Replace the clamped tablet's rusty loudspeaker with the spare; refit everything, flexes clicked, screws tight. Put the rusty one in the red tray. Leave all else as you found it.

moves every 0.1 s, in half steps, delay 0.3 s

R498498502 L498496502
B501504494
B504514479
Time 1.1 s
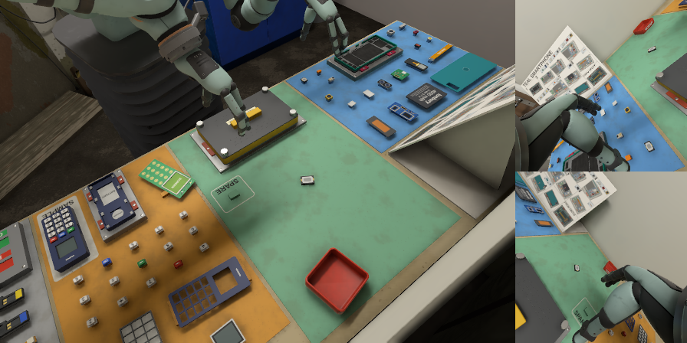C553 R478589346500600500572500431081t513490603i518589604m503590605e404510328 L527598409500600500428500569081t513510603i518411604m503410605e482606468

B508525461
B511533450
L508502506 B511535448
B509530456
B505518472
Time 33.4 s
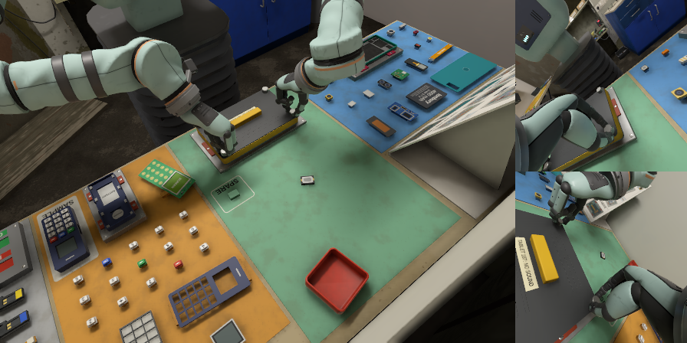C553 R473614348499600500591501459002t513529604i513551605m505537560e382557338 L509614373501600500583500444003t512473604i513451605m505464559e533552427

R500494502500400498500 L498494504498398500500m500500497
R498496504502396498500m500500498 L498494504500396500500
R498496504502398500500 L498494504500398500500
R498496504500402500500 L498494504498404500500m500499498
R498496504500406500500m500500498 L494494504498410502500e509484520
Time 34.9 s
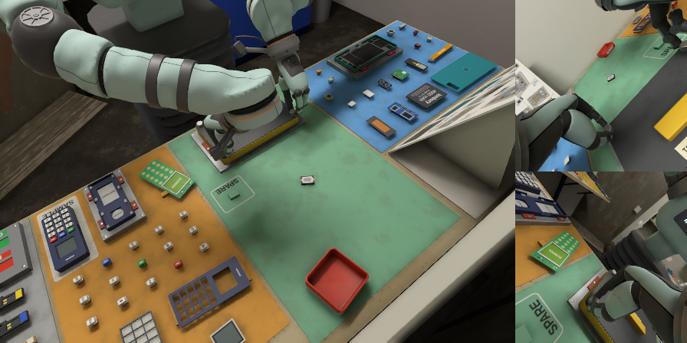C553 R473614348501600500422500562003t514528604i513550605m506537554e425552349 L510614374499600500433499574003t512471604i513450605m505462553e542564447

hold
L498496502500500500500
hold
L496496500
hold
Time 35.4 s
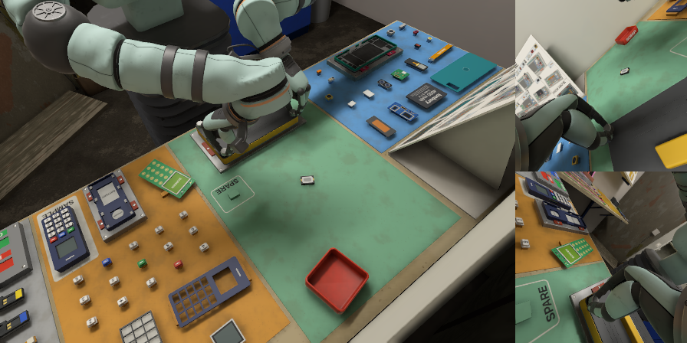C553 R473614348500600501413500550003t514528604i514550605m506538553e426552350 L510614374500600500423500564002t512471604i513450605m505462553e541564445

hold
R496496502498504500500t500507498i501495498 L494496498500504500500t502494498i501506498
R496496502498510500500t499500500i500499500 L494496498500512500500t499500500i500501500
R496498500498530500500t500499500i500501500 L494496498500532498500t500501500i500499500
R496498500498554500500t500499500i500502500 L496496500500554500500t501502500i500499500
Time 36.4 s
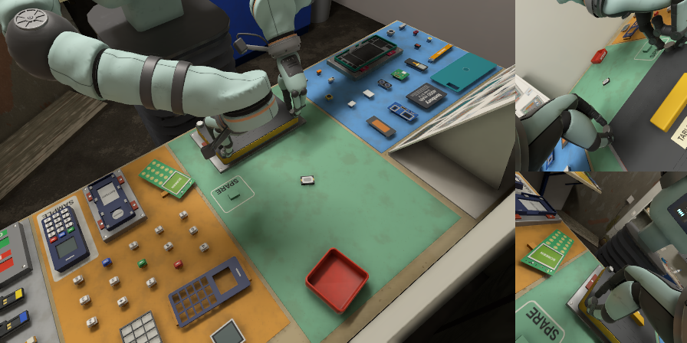C553 R473614348500600499448501586008t513525605i514552605m506538553e421552347 L509614374500600501464499593007t513474604i513446606m505462553e546561452

R496498500500594498500t499499500i499502500m500499504e417502475 L500494500500594502500
R496498500500596498500m500498506 L502494498500592500500m500500504
R498496500500600498500t499499500m500499506 L500496500500598502500
R500496500500604498500m500499504 L496496502500604504500m500500502
R498498500500604498500m500499503 L496498502498606502500
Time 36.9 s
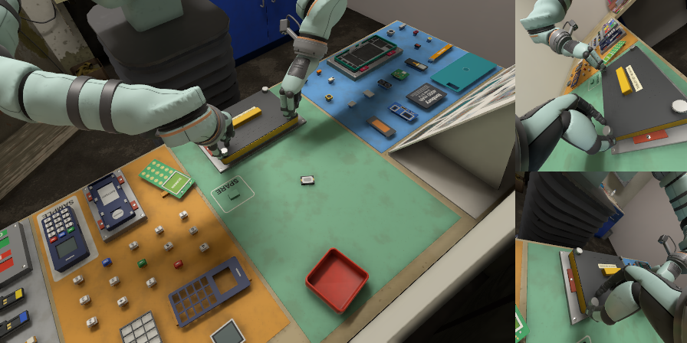C553 R473614348499600499542501591012t514522605i513556605m506538555e399554339 L509614374501600501556498583012t512478604i513443606m505464560e551546455

R496496500500600498500m500500502 L496498502498604502500
R496496504500594498500e476500501 L498498504500598500500
R498496506500592498500m500501501 L498498504500594498500
R500498504500600498500 L498498502500600498500
R500498500500608498500t500501500i500499500 L498498502502606498500i500502500
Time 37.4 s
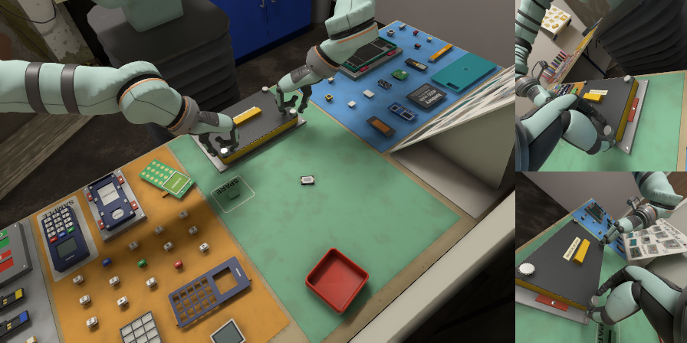C553 R473614348499600499600502509012t513521605i513557605m506536561e381549336 L509614374499600500600501492012t512478604i513443606m505464562e542553439

R500498500498612498500t500505499i501497499 L500498502502610496500t500496500i500506499
R498498502498608500500t500503500i500499500 L500496502500608496500t500498500i500503500
R498498502496590500500t500505500i500497500 L500496504500590496500t500496500i500506500
R500498504496568500500t499503500 L502496504500568496500t500496500
R500496504498534502500t499504500i499497500 L502498504500534498500i500505500
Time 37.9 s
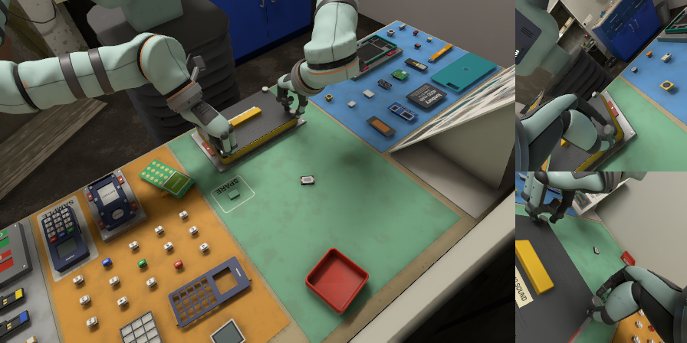C553 R473614348500600501562501422009t513524604i513555605m506537562e388562340 L509614373499600500548501412008t513476604i513447605m505464562e526552421

R498496502498502502500t500504500i500497500 L500498502500502498500t500496500i500502499
R498498502498472502500t500503500i500496500 L500496502500472498500t500499500i500504499
R500498502500446502500t500501500i500499500 L500496502500446498500t501495499i501508498m500500499e512496508
R500496500500420500500t500506498i501494498m500500499 L498498502500418500500t502490497i502512496m500500497
R500496500500400500500t501511496i502489496m500500497 L500498502500398500500t502487495i502515494
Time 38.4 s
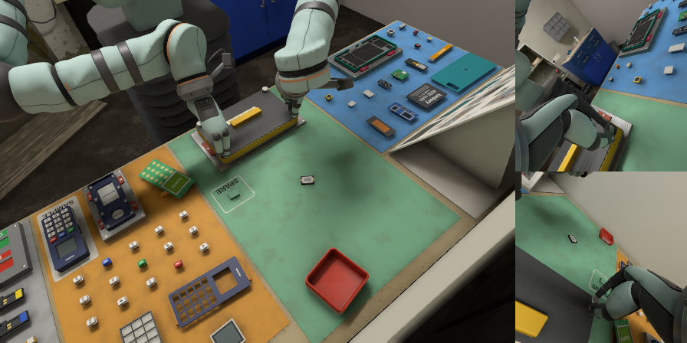C553 R473614348500600499545499410004t513528605i513553605m506537562e393565342 L509614374500600500528500404004t512473605i513449606m505464562e523552419

R500496502502390502500t501513495i502488496 L500496504500392500500m500500497
R500496504502388502500t501513495i502488496m500500497 L502496504500390500500t502486495i502514495m500500497
R500494504502396500500t501512496m500500497 L502496504498396500500i502513496e559502576
R500494502502402498500 L500494504498402500500m500500497
R500494502500402498500m500500497 L500494504498400502500
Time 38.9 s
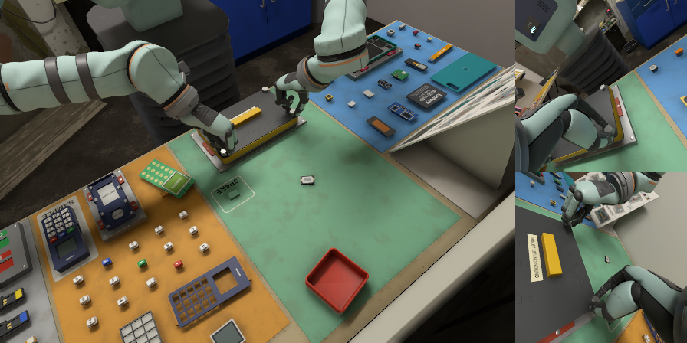C553 R473614348498600500596502471002t513530604i513552605m506537559e381557338 L509614373501600501589499454003t512473604i513452605m506464559e533553428

R500496502500400498500 L500494504498396502500
R500496504500398500500 L500496504500396500500t504485496m500500498
R498496506502396500500m500500498 L500496504500398500500e526456541
R498496506502400500500 L498494504498402500500
R498498506500406500500 L494496506498408502500t504488496i502513495m500499499e509492522
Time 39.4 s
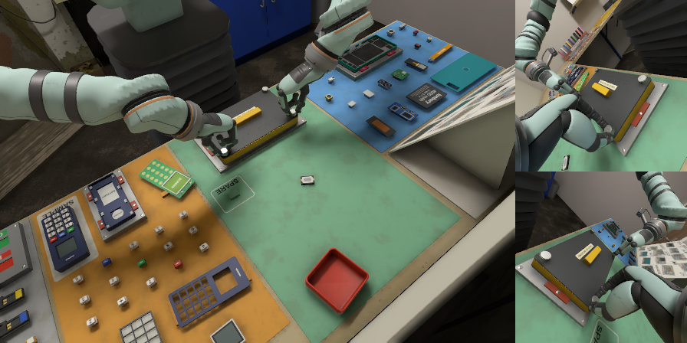C553 R473614348500600499573501568002t513529604i513551605m506537555e388552337 L509614373501600501583498556003t511473604i513451606m506464555e549550451

R498498506498408502500m500501499 L492496506498412502500t503490497i502511496m500499499e497554528
R498498506498402502500 L494496506498404500500t504492498i502509497e489574514
R496498504498394502500 L496496504498394498500i502508497
R496498504498388500500 L494498504498390498500i501509497
R496498504498390500500 L494498502498390498500
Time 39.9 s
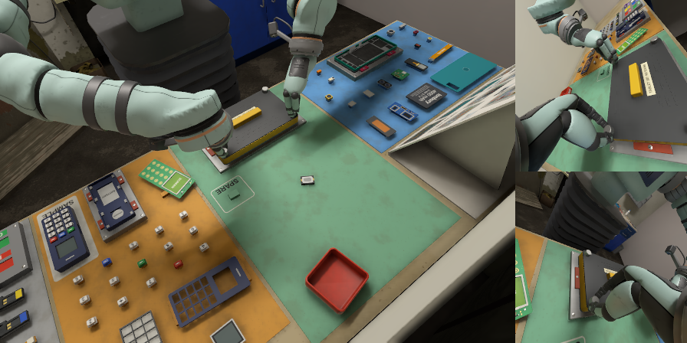C553 R473614348500600500492500600003t513529604i513550605m506538553e410553342 L510614373500600502509498600003t511472604i513450606m506463553e550552457

R496498502498406502500 L492496502498408498500t504491497i502512496
R496498502496428502500 L492496500498430498500t503489496i502514495
R496498502496458502500t500514495 L494498500498458498500
Lt504488496i503515494
R496498502498496500500
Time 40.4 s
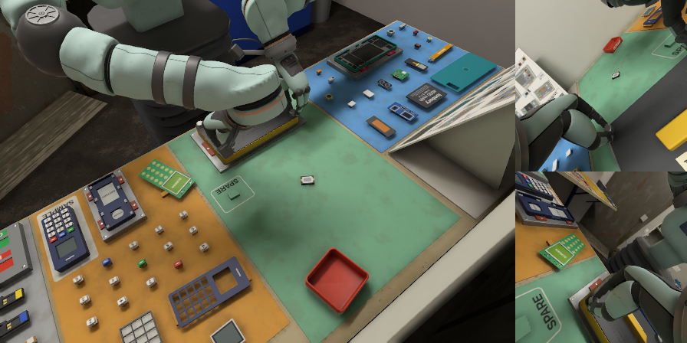C553 R473614348500600500417500556003t514528604i513550605m506538553e425552349 L510614374499600500428499569003t512472604i513450606m506462553e542564447

Lt504487496
hold
R496496500500500500500 L496496500
hold
R496498502 L496496500
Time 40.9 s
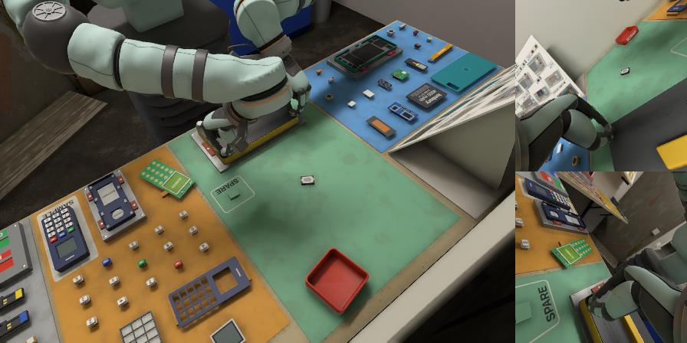C553 R473614348500600500414500550003t514529604i513550605m506538553e426552350 L510614374500600500423500564003t512472604i515451606m506463553e541565445

hold
R496496502500500500500 L498496500
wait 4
R496498502498502500500t499507498i501495499 L492496500500502500500t502493498i500507498
R496498502498508500500t499500500i500499500 L490496498500510500500t499500500i500501500
R496498502498530500500t500499500i500501500 L492496498500532500500t500501500i500499500
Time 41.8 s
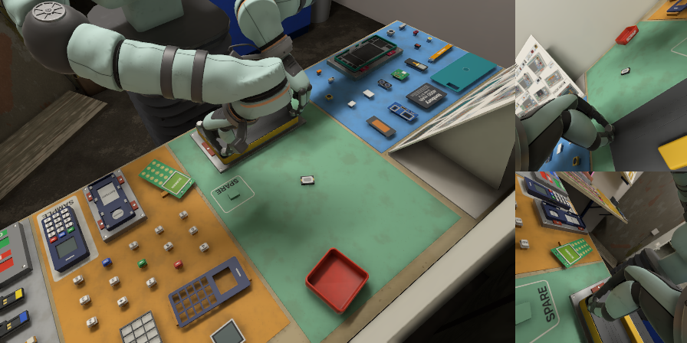C553 R473614348500600501414500551003t514528604i513550605m506538553e426552350 L510614374500600500423500564003t513473604i515451605m506463553e541565446

R496498502498554500500t500498500i500501500 L494496500500554500500t501502500i501499499
R496498502500580500500t500498500i500502500 L494496500500580500500t502503500i501499499
R496498500500598500500t501498500i500503500 L496496500500600502500t501503500i500499499
R496496500500608500500t501497500 L498496500500610502500t500504500i499495500m500501503e532446541
R496496500500608498500 L498494500500610502500i498494500m500500505
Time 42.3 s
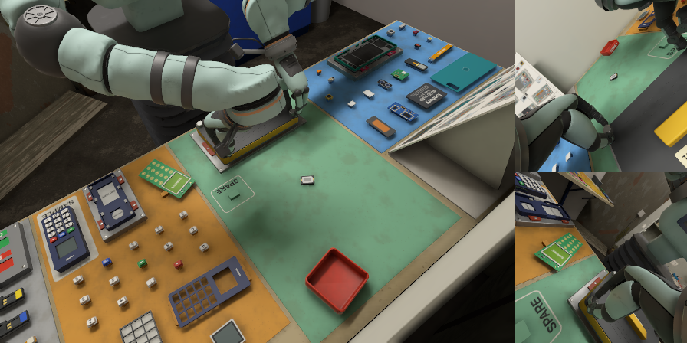C553 R473614348500600500440500580007t513525605i513552605m506538553e421553347 L509614374501600501454500589007t513475604i515448606m506463553e546561452

R496496500500604498500 L498492500500604502500i499496500m500500505
R496498500500598498500t500499500i500501500m500499503e415504475 L500494500498598502500i499499500m500500505
R498498500500600500500t499499500i499502500m500499506 L502496500500598502500m500500504
R498496500500606500500m500499506 L498496500500604502500m500500504
R498496498500608498500m499500505 L496496500498608502500m500500502
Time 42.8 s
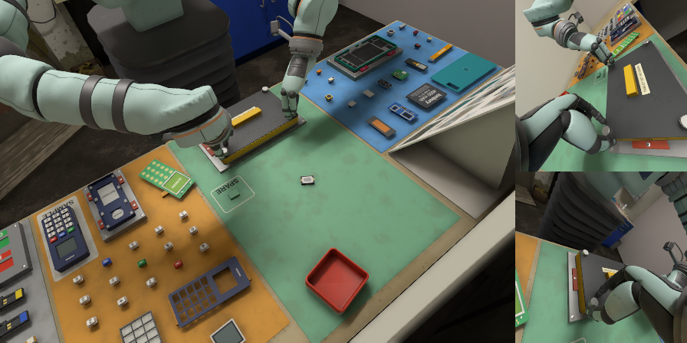C553 R473614348500600499534501594011t514522605i513555605m506538554e398555339 L509614374501600501550499587013t513478604i513442605m506463559e551548456

R498498500500606498500i500501500m499500504 L496496502498608502500
R496496502500602498500m500500502 L496496504500604502500
R496496506500596498500m500500502e474512503 L498498502500600500500
R498498506500596498500 L498498502500598498500
R498498500498604498500 L498498502502602498500
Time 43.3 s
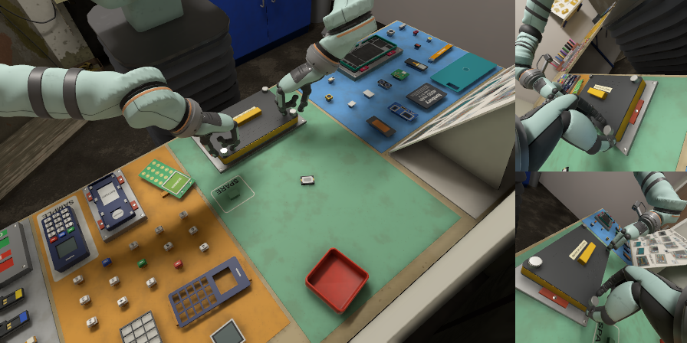C553 R473614348498600499595502531012t513522605i513557605m505536561e384550336 L509614374500600500599500515013t513478604i513443605m506463562e546553446

R500496498498610498500t499502499 L498498502502608498500t500499500i500502500
R500498500498612498500t500506498i501496499m500500499 L500498504500612496500t500494499i500506499m500500499
R500498502496604498500t500504500i500497500m500501500 L500496504500604496500t500496500i500504500m499500500
R500498504496584500500t500503501i500492501m500500501 L500496504500584496500t500496500i500505500
R500496504498556502500i500498501m500500501 L502496502500558498500t500497500
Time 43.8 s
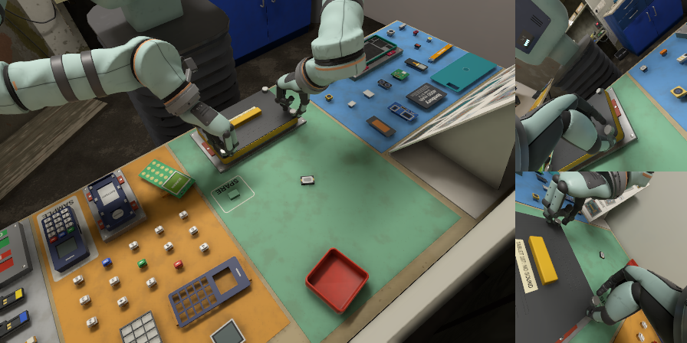C553 R473614348499600501579501439011t513523604i513557605m505536562e383558338 L509614374499600500568501426012t513478604i513444605m506463562e531553426

R498496504498524502500t499504500i500495500 Lt500497500i500504500m500500501
R498498502498494502500t500502499i501496499 L498498502500492498500t500501500i500501500
R498498502498464502500t500506498i501491497m500500498 L498498502500462498500t500496499i501506498m500500499
R498498502500438502500t501510496i502487495m500500497 L500496504500436498500t501492498i502510497m500500497
R500496500500412500500t501512496i502485495 L500496504500412498500
